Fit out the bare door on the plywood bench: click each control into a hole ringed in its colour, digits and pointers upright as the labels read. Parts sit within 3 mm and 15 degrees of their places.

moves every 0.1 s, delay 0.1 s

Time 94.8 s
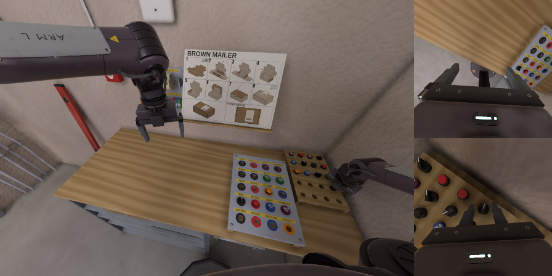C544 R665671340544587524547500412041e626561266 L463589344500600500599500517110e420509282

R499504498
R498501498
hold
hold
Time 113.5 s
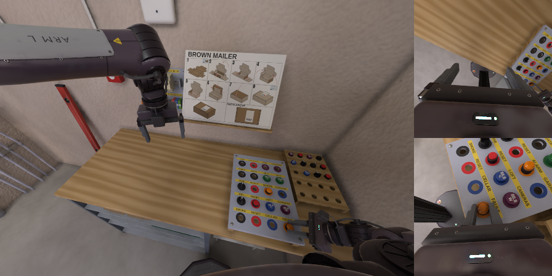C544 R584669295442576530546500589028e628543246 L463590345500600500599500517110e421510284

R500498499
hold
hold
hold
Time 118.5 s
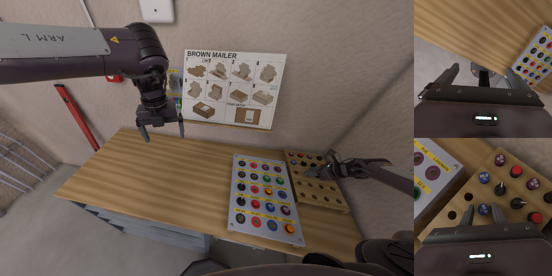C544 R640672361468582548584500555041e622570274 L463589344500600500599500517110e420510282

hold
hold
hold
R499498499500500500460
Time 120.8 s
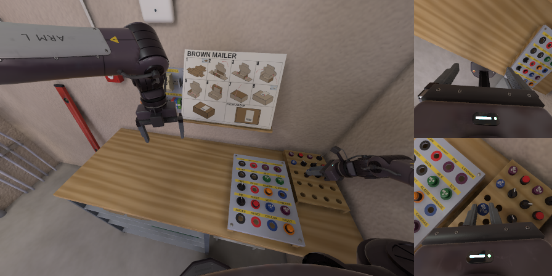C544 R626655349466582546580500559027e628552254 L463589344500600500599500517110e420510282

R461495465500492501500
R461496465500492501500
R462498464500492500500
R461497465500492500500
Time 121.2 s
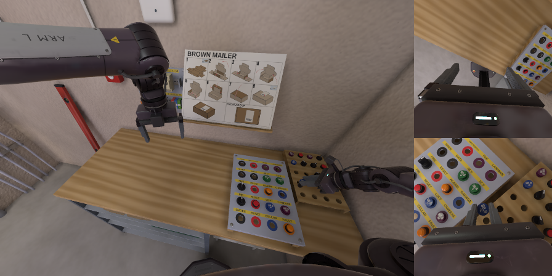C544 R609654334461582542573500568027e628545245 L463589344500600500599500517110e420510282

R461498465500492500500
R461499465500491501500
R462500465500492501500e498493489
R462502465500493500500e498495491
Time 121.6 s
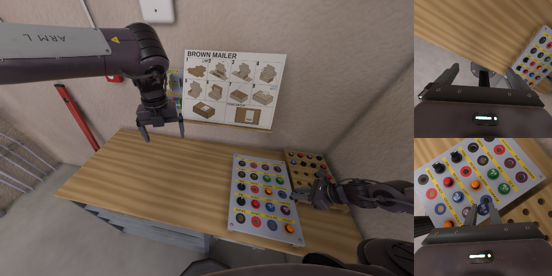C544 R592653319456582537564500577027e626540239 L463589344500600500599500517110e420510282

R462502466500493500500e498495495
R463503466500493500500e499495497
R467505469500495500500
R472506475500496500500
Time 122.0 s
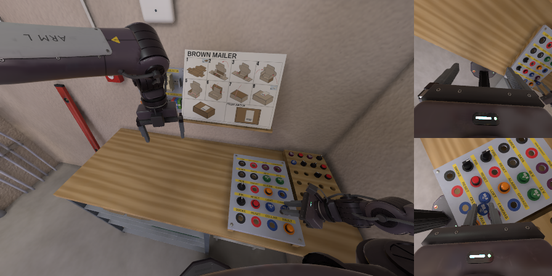C544 R577654306453582533556500583027e626538237 L463589344500600500599500517110e420510282

R479506481
R486506487
R493505493500499501500
R497503497
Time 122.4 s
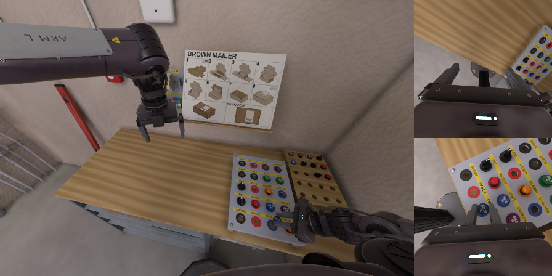C544 R568658298452582531554500584026e626539239 L463589345500600500599500517110e420510283

R498501498
R499500498
R499499498500500499500
hold
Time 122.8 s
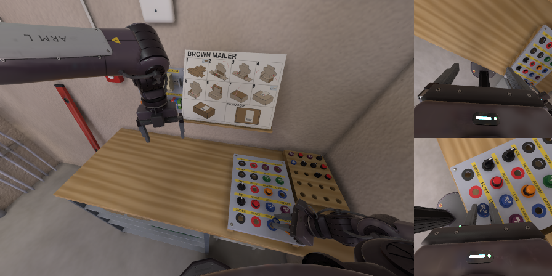C544 R567659297451582530553500585026e626539240 L463589344500600500599500517110e420510282

hold
hold
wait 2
R500503499
R500507500
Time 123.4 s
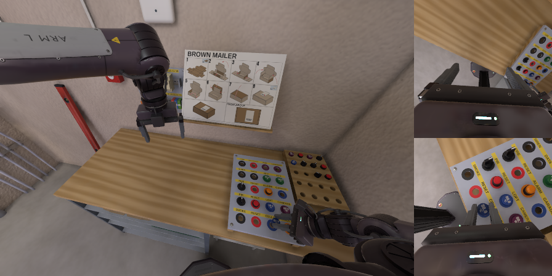C544 R567659297451582530553500585026e626539240 L463589345500600500599500517110e420510282

R499510499
R499511499
R500512499
R500514499
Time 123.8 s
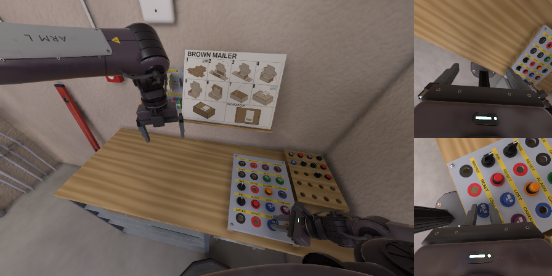C544 R567664297451582530553500585027e627542243 L463589345500600500599500517110e420510282

R499514499
R499514499
R499511498
R499510499
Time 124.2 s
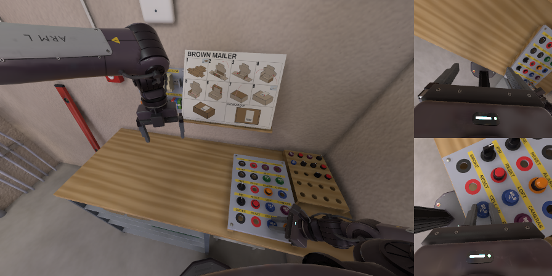C544 R567669298450581531553500585027e628547248 L463589345500600500599500517110e420510283

hold
hold
hold
hold
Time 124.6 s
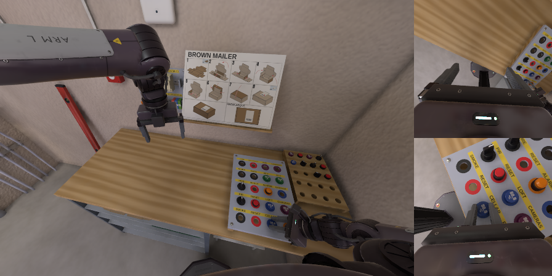C544 R568669298450581531553499585027e628547249 L463590345500600500599500517110e421510284

R499506499
R499502499
R499500499
R499498499
hold
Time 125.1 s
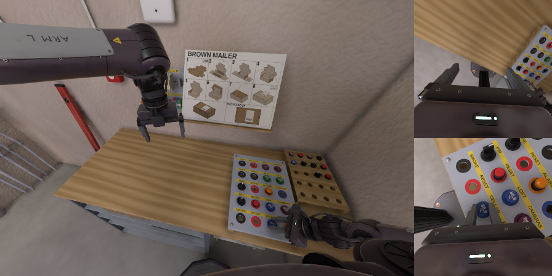C544 R568669297451582531553500585027e628546248 L463589345500600500599500517110e420510283

hold
R499498499500500500514
hold
hold
hold
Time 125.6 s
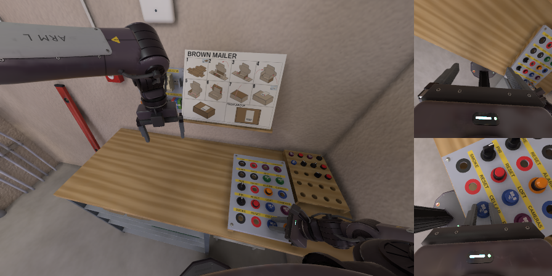C544 R567669297452582530553500585027e628546248 L463589344500600500599500517110e420510282

hold
hold
R500496498
R500491498e499497491
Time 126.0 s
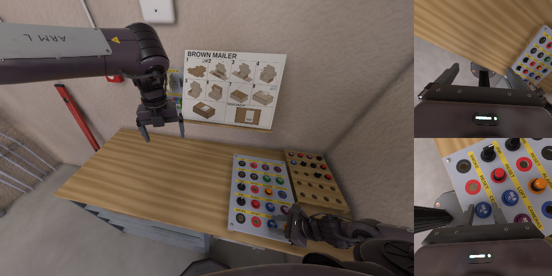C544 R567668297451582530553500585041e628546247 L463589344500600500599500517110e420510282

R499487498
R499485499
R506485503500502500500
R516485510499505500500
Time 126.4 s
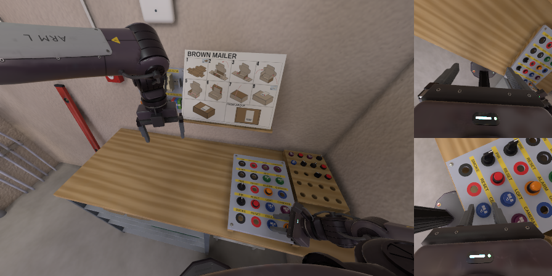C544 R567663297452582531553500585041e627543243 L463589344500600500599500517110e420510282

R527488518499510499500
R536492524499515499500
R539494526499517499500
R538496524499518498500e500503494
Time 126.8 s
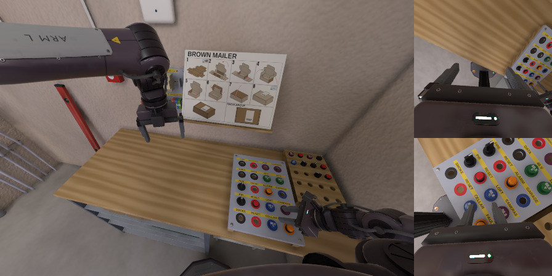C544 R581658307458583537567500574041e626539238 L463589345500600500599500517110e420510283

R534497520499518498500
R531498518499518499500
R531499518499518499500
R530499518498518498500
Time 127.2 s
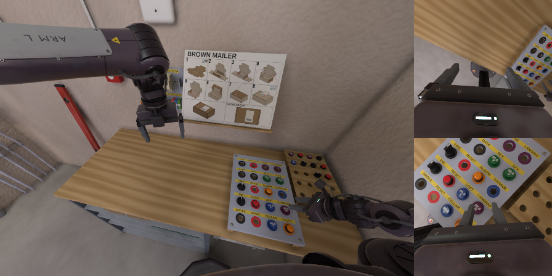C544 R595657315470584544583500556041e626540236 L463589344500600500599500517110e420510282

R529499517498518498500
R528500517499518499500
R528500517499518499500e503510504
R528500516498518499500
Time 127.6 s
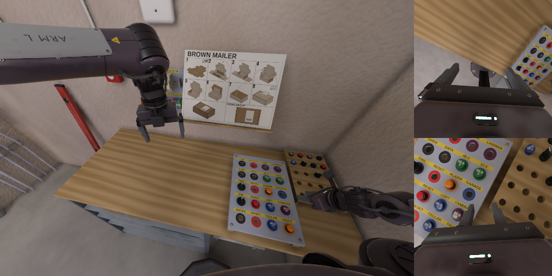C544 R610657324486586549596500527041e627543238 L463589344500600500599500517110e420510282

R528500517498518499500
R528500518498518500500
R528501518498518500500
R529501519498518500500
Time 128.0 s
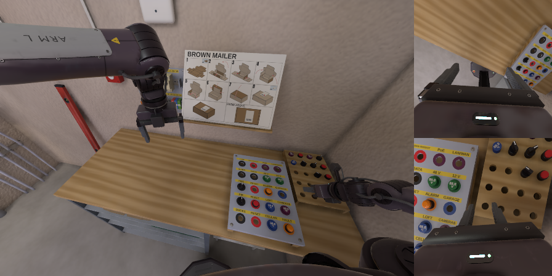C544 R623658332500588548600501500041e628547243 L463590344500600500599500517110e420510282

R529502520498518500500
R530502522498518500500
R532503525498518500500
R534504528498518500500
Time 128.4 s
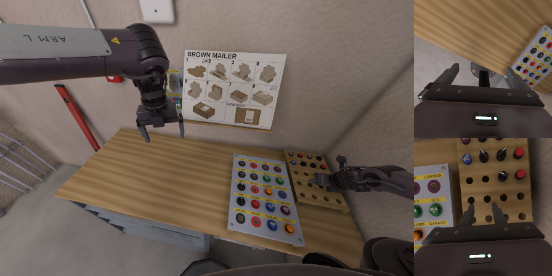C544 R637660342512589543596501472041e628553253 L463590344500600500599500517110e420510282

R533506529499517500500
R529507527499514500500
R523506522499509500500
R515506515500506499500
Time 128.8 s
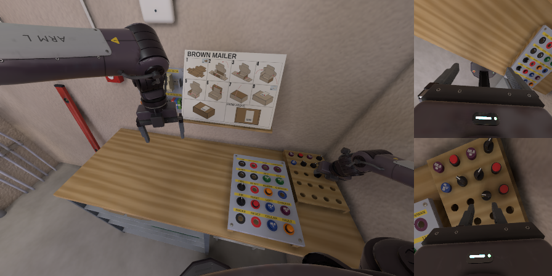C544 R649663353520590538588501452041e627559263 L463590344500600500599500517110e420510282

R508504508500503499500
R504503503
R501501500
hold
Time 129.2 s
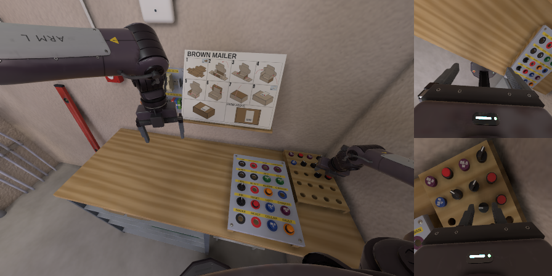C544 R655666358522591536585500447041e625563270 L463589344500600500599500517110e419510282

hold
R499506499
R499513499
R498516498
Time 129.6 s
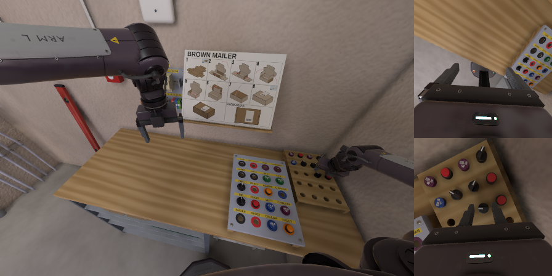C544 R655668359522591536585500447041e624564272 L463589344500600500599500517110e420510282

R499514498
R499509498
R499504499
R499501499500501500500
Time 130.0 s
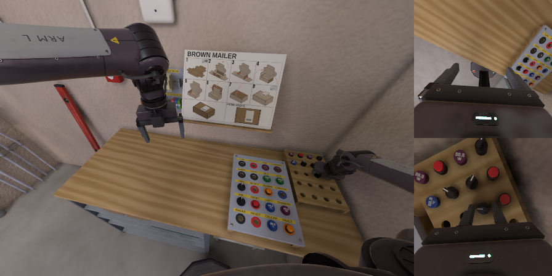C544 R654673358522591536585500448041e623566273 L463590344500600500599500517110e419510282

hold
hold
R499498499500500500460
hold
R499499498
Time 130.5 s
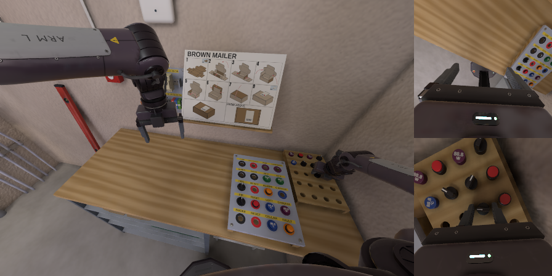C544 R654674359522591535585500447041e623566274 L463589344500600500599500517110e420510282

R499499498
hold
hold
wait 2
R499490499
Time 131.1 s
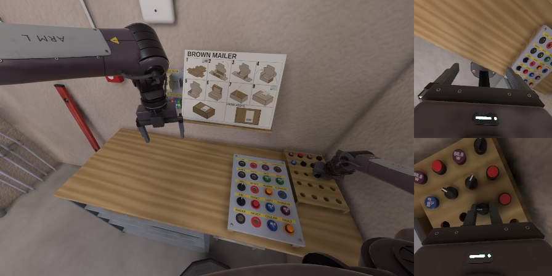C544 R654674358522591535585500447028e623566274 L463590344500600500599500517110e420510282

R499480499
R499471499
R497466498
R489468501501502500500
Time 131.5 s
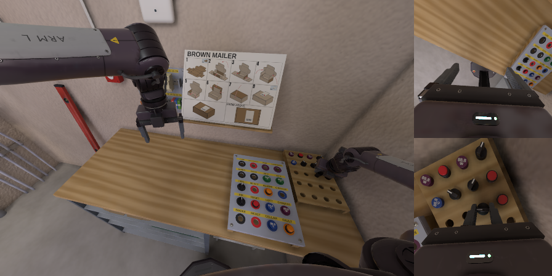C544 R654665358522591535585500447028e625562269 L463590344500600500599500517110e419510282

R478475503500505500500
R465481506500508500500
R455484508500511500500
R451487506500513500500
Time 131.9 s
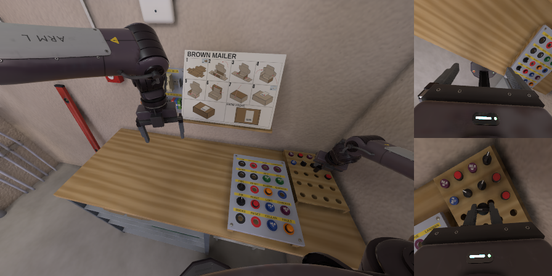C544 R643655361526591534579500439028e625561269 L463589344500600500599500517110e419510282

R450489503500514500500
R450491499500515500500
R450493496500516500500e486507530
R450494493499517500500e485507532
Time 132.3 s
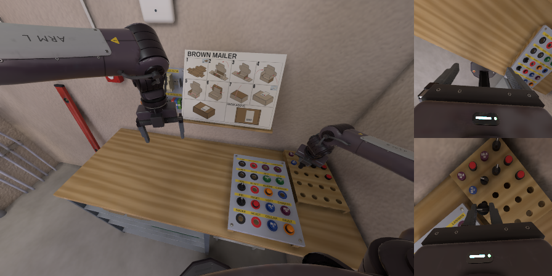C544 R621650362532591528564501423028e622563278 L463590344500600500599500517110e420510282

R451494491500517500500e482509532
R458497489500514500500e484506527
R465498488500511500500e485500524
R468498487499511500500e484489526
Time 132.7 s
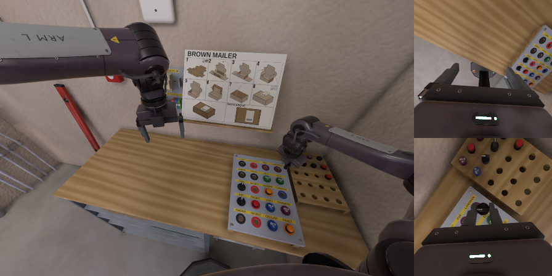C544 R603649359537590520547500412028e617565286 L463589344500600500599500517110e420510282

R465498485499511501500e479478530
R462497482500512500500e475472531 Le503501502
R460498477500513500500e471473530
R458499472500514500500e469475528
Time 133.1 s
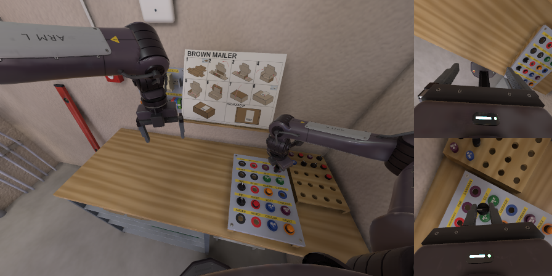C544 R588648353540591514532500405028e609557298 L463589344500600500599500517110e420509282

R458500469500513500500e465480527
R459501466500512500500e467486523
R461501464499511500500e467489520
R462502463499510500500e464487519
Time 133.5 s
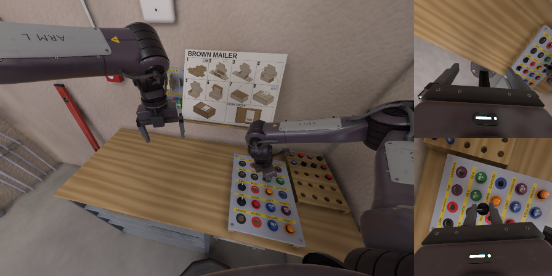C544 R570648340542590506513501401028e596547309 L463589344500600500599500517110e421509282

R463504462500509501500e460486517
R464505460500508501500e459483514
R466506460500507500500e456488513
R468508459500506500500e461499511
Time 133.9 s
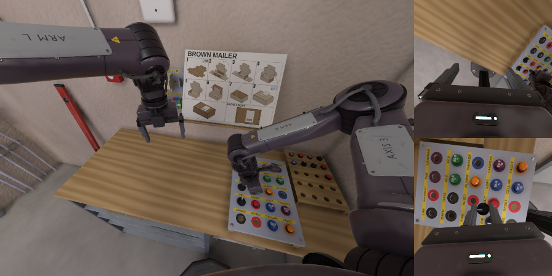C544 R552650322542591500498500400028e575539317 L463589344500600500599500517110e421509282

R471510460500505501500e469510509
R476511466500504501500
R483512474499503500500
R489512482
